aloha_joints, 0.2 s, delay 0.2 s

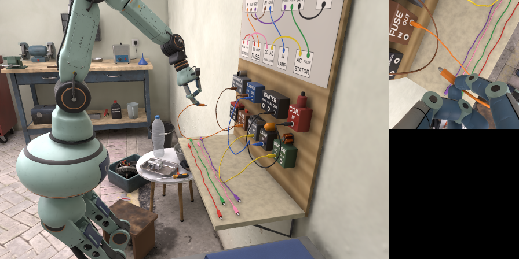R joints -21 4 120 -38 36 -132, 451 84 223, 41 -19 -89, -91 -5 -40, 14, tips 0 28 100, 9 4 145, -5 4 145. Torso joints 280. Base. Camera 329 -1035 547, 9 92 -37, 100 -9 1
[-0.360, 0.070, 2.088, -0.663, 0.622, -2.305, 0.10, 0.000, 0.028, 0.100, 0.009, 0.004, 0.145, -0.005, 0.004, 0.145, 0.280, 0.000, 0.000, 0.000]

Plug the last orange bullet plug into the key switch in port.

[-0.427, 0.187, 1.808, -0.505, 0.721, -2.553, 0.00, 0.000, 0.028, 0.100, -0.001, 0.003, 0.140, 0.006, 0.002, 0.138, 0.280, 0.000, 0.000, 0.000]
